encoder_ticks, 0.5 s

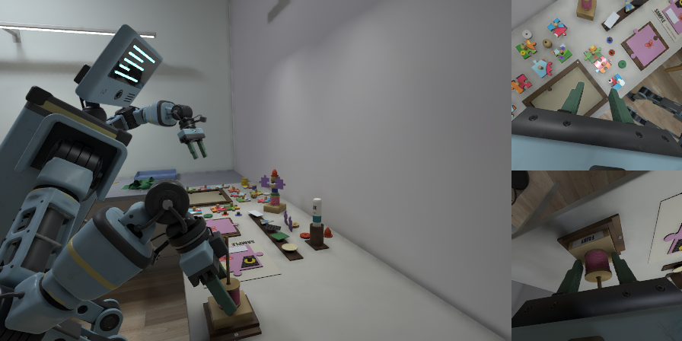R joints 1 40 62 128 56 -100 -169, 299 -594 49, 41 -19 -89, 40 92 0, 53. L joints 153 46 -106 106 -65 64 -8, 526 146 225, 20 -40 -89, -90 -43 -1, 46. Torso joints 341. Base. Camera 105 -1024 359, 51 85 -17, 86 -52 -2
2055,2506,2751,3505,2688,907,131,53,3787,2575,838,3258,1312,2777,1957,46,341,0,0,2048

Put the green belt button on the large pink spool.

2103,2525,2827,3578,2751,770,172,53,3786,2575,838,3258,1312,2776,1956,46,341,0,0,2048
